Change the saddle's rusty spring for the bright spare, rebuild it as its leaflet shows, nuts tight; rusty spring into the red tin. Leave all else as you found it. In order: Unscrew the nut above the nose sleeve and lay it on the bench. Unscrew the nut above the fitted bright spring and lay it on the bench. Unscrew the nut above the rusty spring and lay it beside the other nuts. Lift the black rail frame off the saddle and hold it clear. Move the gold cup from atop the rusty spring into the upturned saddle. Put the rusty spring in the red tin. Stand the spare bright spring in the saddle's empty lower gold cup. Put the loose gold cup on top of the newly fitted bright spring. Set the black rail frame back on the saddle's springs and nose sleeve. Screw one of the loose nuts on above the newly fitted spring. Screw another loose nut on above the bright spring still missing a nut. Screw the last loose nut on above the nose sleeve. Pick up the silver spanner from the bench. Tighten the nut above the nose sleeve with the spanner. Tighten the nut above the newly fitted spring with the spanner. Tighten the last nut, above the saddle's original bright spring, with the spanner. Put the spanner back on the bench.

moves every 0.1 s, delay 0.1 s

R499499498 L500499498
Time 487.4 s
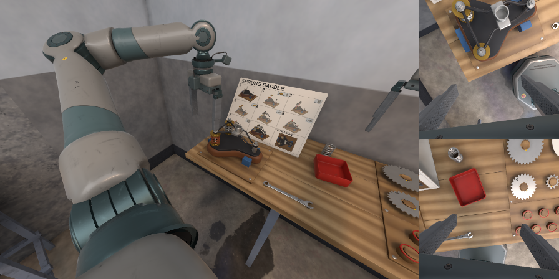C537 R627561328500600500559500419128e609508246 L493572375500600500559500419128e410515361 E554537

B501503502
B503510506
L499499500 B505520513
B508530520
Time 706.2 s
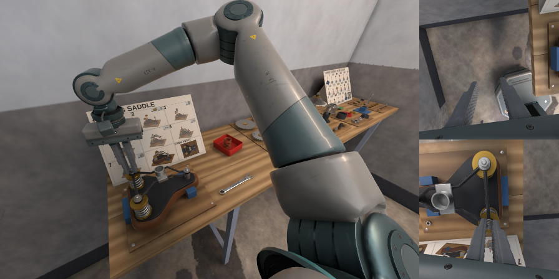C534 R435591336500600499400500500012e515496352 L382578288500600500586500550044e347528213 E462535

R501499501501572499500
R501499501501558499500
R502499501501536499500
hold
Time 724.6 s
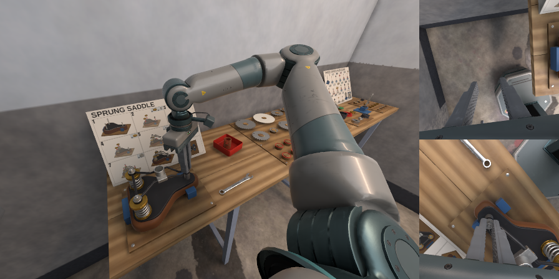C534 R478598345499600500435500424012e559516366 L382578288500600500586500550044e347528213 E462535

R501499499500576500500e496485494
R501499499500576500500
R501499499500575500500
R501499499500575499500e493482492
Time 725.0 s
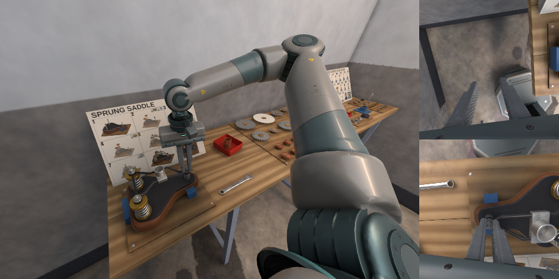C534 R478598345499600500400499500012e559511364 L382578288500600500586500550044e347528213 E462535

R500499499500575499500
R500499499500569500500
R500499499500547500500
R500499499500524500500
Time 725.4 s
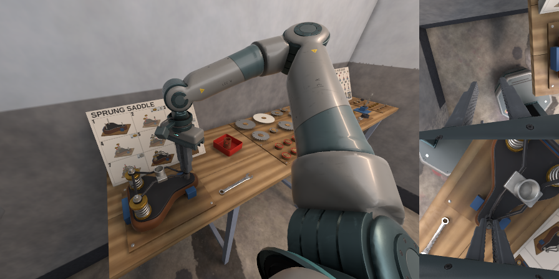C534 R478598345500600500422500562012e558506361 L382578288500600500586500550044e347528213 E462535

hold
hold
hold
R500499499500500500510
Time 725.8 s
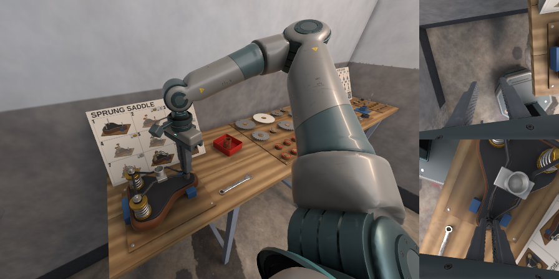C534 R478598345500600500426500568015e558505361 L382578288500600500586500550044e347528213 E462535

R500499499500500500509
R501499499
R501499499500483500500
R501499499500459500500e500509505
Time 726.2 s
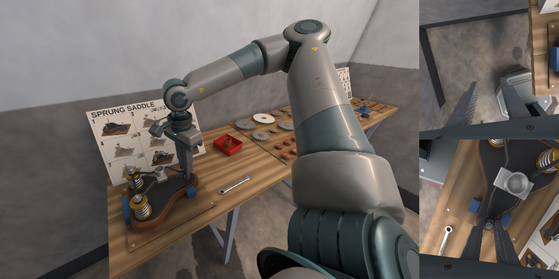C534 R478598345500600500424500565021e558505361 L382578288500600500586500550044e347528213 E462535

R501499499500438500500
R501499500500428500500
R501499499500425500500e501518508
R501500500500424500500
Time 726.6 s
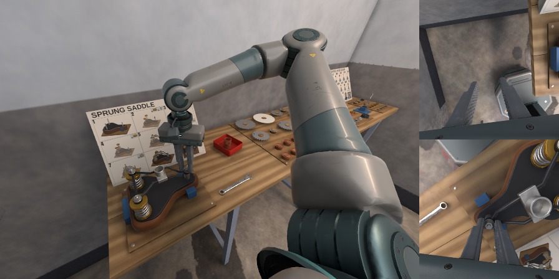C534 R478598345500600500400500496021e559511364 L382578288500600500586500550044e347528213 E462535

R500499499500424500500e500515507
R500499499500424500500
R500499499500424500500e500515507
R501500499500424500500
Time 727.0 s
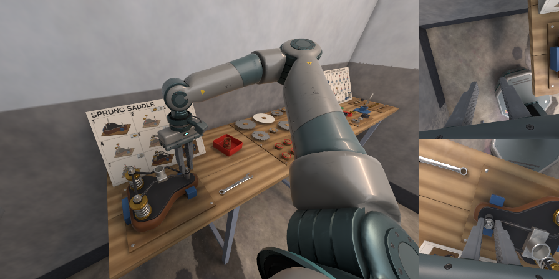C534 R478598344500600500439500421021e559516366 L382578288500600500586500550044e347528213 E462535

R501500499500424500500e500515506
R501500499500425500500
R501499499500425500500e500512505
R501499499500425500500
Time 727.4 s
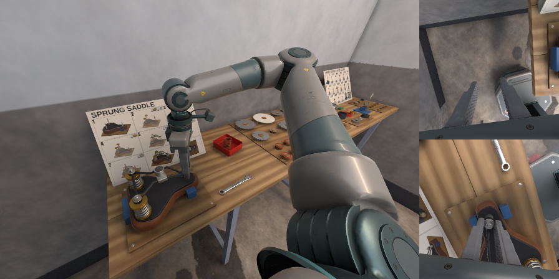C534 R478598344500600500521500402021e559521368 L382578288500600500586500550044e347528213 E462535

R500499499500424500500e498511504
R500500499500424500500
R500499499500424500500
R500499499500424500500e498513504
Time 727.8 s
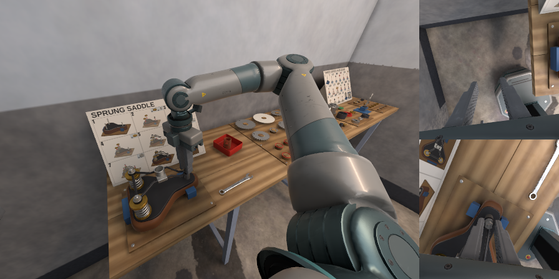C534 R478598344500600500593500464021e559525369 L382578288500600500586500550044e347528213 E462535

R501499500500424500500
R501499499500424500500e498510503
R501499499500424500500
R501499499500424500500e497510503
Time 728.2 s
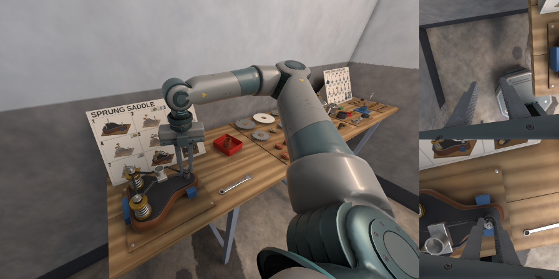C534 R478598344500600500592500538021e559528370 L382578288500600500586500550044e347528213 E462535

R500500499500424500500
R500500500500425500500e496510503
R500500499500442500500
R501499500501465500500
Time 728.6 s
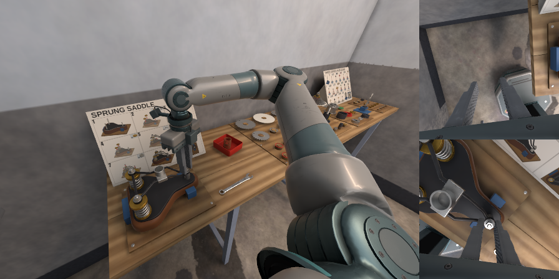C535 R478598344500600499533501594021e559532371 L382578288500600500586500550044e347528213 E462535

hold
hold
hold
hold
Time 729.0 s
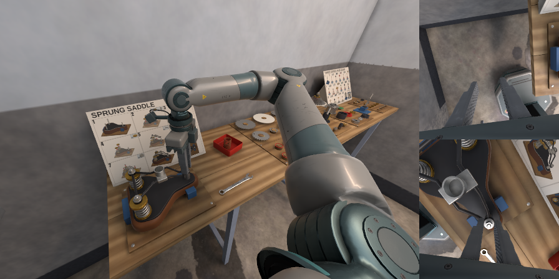C534 R478598345500600500521500598021e559532371 L382578288500600500586500550044e347528213 E462535

R500499499500500500479
hold
hold
hold
R500499499500508500500
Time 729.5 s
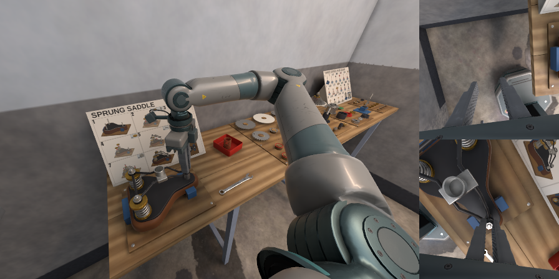C534 R478598345500600500521500598012e558532371 L382578288500600500586500550044e347528213 E462535

R500499499500529500500
R500499499500552500500e499492498
R500499499500568500500
R500499499500574500500
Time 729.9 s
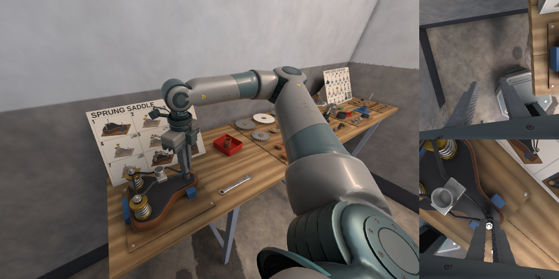C534 R478598345500600500571500571012e559530371 L382578288500600500586500550044e347528213 E462535

R500499499500576500500e499489497
R500499499500576500500
R500499499500576500500
R500499499500576500500e500489497
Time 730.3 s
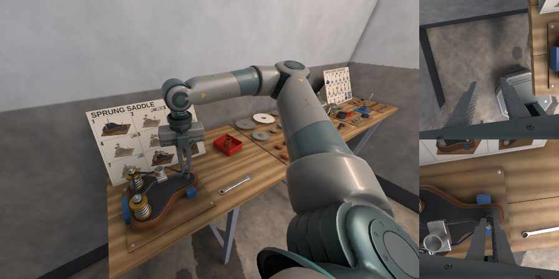C534 R478598345500600500600500502012e559527370 L382578288500600500586500550044e347528213 E462535

R500499499500576500500
R500499499500576500500e500487496
R500499499500576500500
R500499499500576500500e499487496
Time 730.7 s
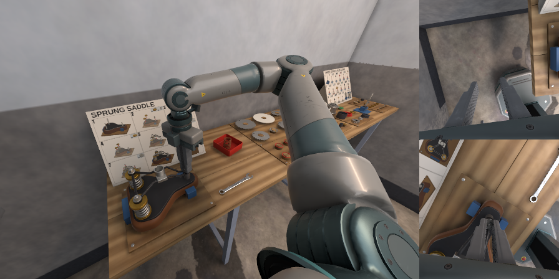C534 R478598345500600500566500424012e559523368 L381578288500600500586500550044e347528213 E462535

R500499499500576500500
R500499499500576500500e499485495
R500499499500576500500
R500499499501576500500
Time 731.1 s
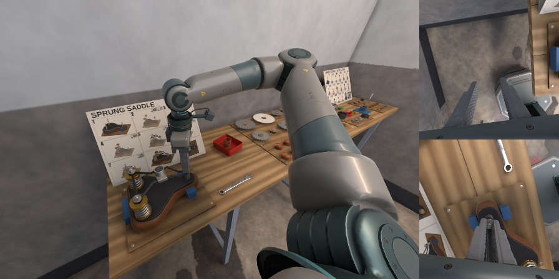C534 R478598345500600499484499401012e559518367 L381578288500600500586500550044e347528213 E462535

R500499499501576500500e497486495
R500499499500575500500
R500499499500575500500e497484494
R500499499500576500500
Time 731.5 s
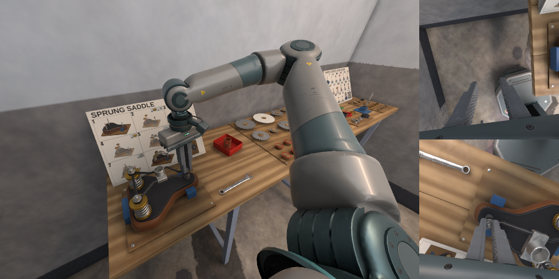C534 R478598345500600500414500448012e559514365 L381578288500600500586500550044e347528213 E462535

R500499499500576500500e496483493
R500499499500576500500
R500499499500576500500e495482492
R500499499500569500500
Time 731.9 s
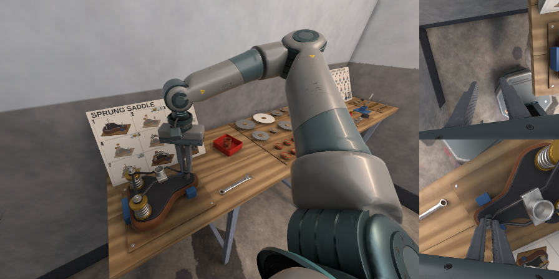C534 R478598345500600500410500543012e558508363 L381578288500600500586500550044e347528213 E462535

R500499499500547500500
R500499499500524500500
hold
hold
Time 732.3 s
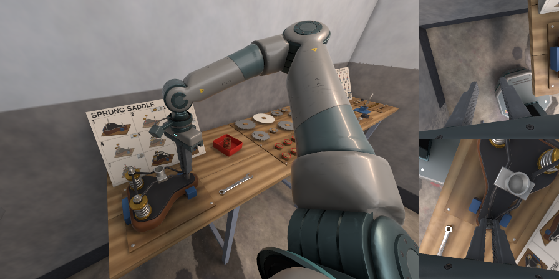C534 R478598345500600500427500568012e557505361 L382578289500600500586500550044e347528213 E462535

hold
R500499499500500500510
R500499499500500500509
R500499499500499500500
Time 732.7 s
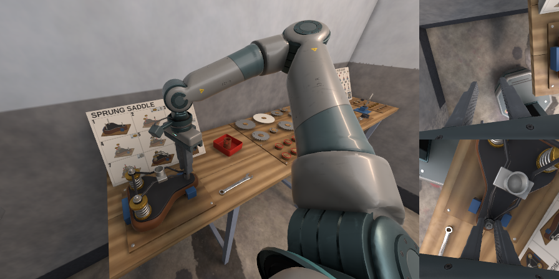C534 R478598345500600500427500568021e557505361 L382578288500600500586500550044e347528213 E462535

R501499499500483500500
R501499499500460500500e501510505
R501499499500441500500
R501499499500431500500
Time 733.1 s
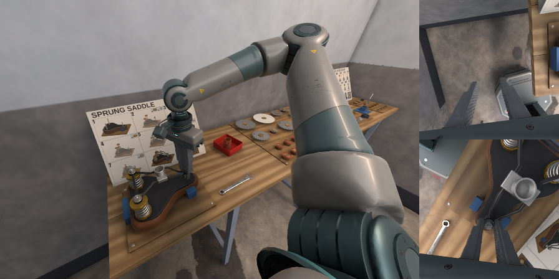C534 R478598344500600500408500539021e558508362 L382578288500600500586500550044e347528213 E462535

R501500499500428500500e501517508
R501500500500427500500
R501500499500427500500
R500499499500428500500e500515507
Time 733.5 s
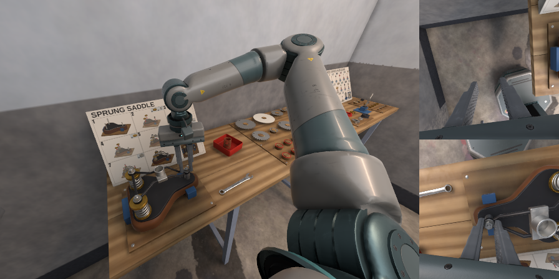C534 R478598344500600500414500449021e559513365 L382578288500600500586500550044e347528213 E462535

R500499499500428500500
R500499499500427500500e500511505
R501499499500427501500
R501499499500427500500
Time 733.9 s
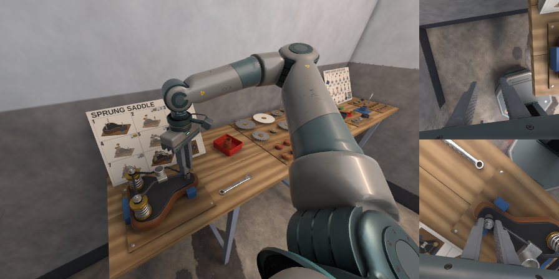C534 R478598344500600500470500405021e559518367 L382578288500600500586500550044e347528213 E462535

R501499499500427500500e499513505
R501500499500427500500
R500500499500427500500
R501500499500428500500e499514505
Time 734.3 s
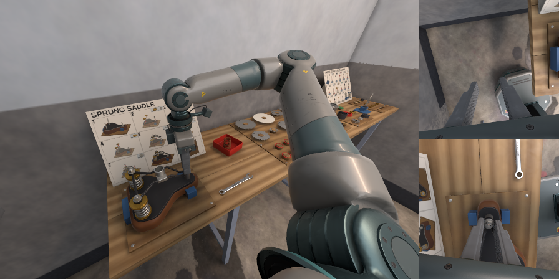C534 R478598344500600500560500420021e559522368 L382578288500600500586500550044e347528213 E462535

R500499500500428500500
R500499499500427500500e497509503
R500499499500427500500
R501499499500428500500
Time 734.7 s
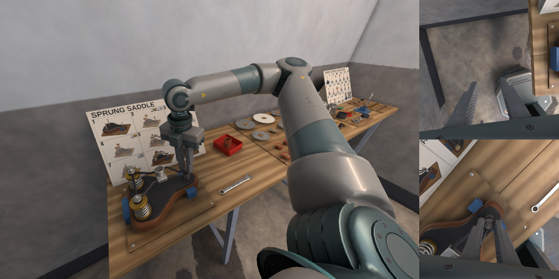C535 R478598344500600500598500480021e559526369 L382578288500600500586500550044e347528213 E462535

R501499499500444500500
R501499500500467500500
hold
hold
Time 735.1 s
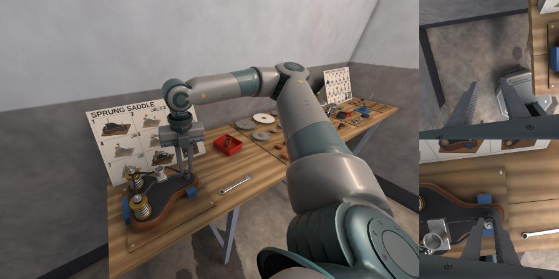C535 R478598344500600500596500529021e559529370 L382578288500600500586500550044e347528213 E462535

hold
R501500499500500500500
hold
R501499499500500500479
R500499499
hold
